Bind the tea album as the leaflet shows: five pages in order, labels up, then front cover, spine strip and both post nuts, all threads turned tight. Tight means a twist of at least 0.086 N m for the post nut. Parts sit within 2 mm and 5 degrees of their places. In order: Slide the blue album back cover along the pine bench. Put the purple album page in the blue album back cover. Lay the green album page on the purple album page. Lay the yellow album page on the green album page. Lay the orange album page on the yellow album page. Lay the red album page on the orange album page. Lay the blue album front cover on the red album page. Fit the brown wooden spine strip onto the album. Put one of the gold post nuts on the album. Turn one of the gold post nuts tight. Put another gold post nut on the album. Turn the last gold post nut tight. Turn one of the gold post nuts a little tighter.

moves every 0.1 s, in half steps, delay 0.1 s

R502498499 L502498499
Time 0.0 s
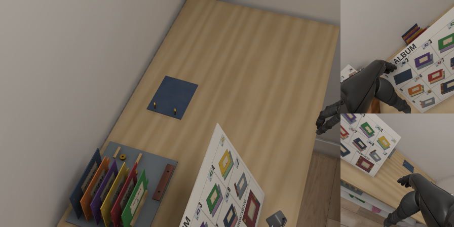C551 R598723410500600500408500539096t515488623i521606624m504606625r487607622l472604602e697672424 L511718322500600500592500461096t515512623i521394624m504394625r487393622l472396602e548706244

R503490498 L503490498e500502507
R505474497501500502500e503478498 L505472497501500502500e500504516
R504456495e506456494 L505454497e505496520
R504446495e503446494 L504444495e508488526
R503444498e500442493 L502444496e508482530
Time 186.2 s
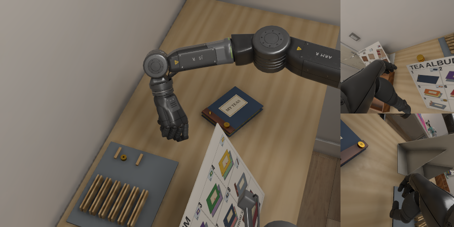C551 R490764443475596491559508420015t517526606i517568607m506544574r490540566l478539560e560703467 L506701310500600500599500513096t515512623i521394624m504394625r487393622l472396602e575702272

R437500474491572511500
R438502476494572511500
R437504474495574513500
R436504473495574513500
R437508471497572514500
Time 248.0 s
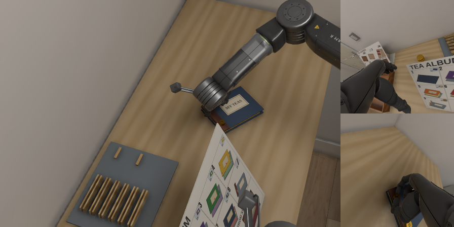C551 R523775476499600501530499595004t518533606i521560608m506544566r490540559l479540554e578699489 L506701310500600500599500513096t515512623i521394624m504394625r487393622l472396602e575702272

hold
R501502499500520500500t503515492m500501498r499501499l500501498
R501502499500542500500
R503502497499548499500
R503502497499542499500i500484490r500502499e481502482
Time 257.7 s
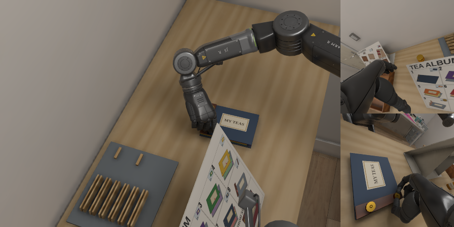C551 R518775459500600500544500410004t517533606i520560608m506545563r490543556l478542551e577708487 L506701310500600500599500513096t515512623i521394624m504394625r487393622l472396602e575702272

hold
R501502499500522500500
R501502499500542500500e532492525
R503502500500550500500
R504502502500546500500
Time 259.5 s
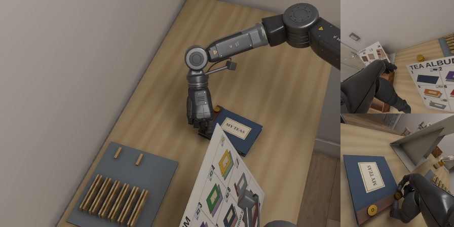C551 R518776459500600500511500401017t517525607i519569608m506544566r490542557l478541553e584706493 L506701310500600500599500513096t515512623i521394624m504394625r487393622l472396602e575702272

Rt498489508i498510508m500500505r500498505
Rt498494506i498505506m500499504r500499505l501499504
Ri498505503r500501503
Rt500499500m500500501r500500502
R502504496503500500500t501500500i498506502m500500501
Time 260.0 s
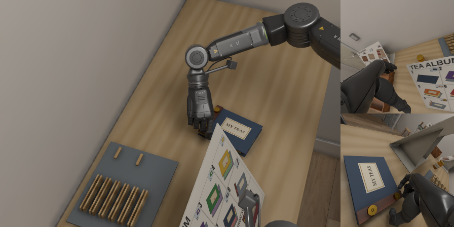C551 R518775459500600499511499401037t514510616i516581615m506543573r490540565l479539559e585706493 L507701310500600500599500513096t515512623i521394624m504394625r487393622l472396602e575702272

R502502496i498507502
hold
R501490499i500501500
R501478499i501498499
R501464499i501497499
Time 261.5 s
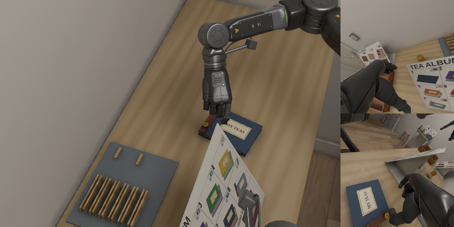C551 R528749452500600501511501401039t515510616i515584616m506543574r490540566l479539560e595699499 L506701310500600500599500513096t515512623i521394624m504394625r487393622l472396602e575702272

hold
hold
hold
hold
hold
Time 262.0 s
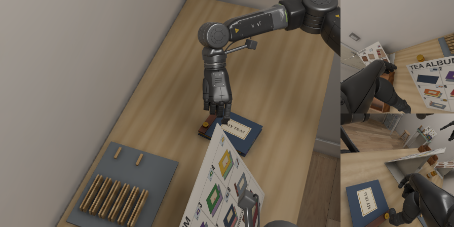C551 R528748452500600500511500401039t515510616i515584616m506543574r490540566l479539560e595699499 L506701310500600500599500513096t515512623i521394624m504394625r487393622l472396602e575702272

hold
hold
hold
hold
hold
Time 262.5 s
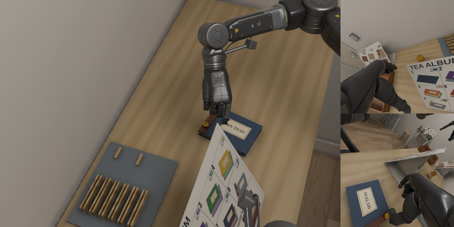C551 R528749452500600500511500401039t515510616i515584616m506543574r490540566l479539560e595699499 L506701310500600500599500513096t515512623i521394624m504394625r487393622l472396602e575702272

done
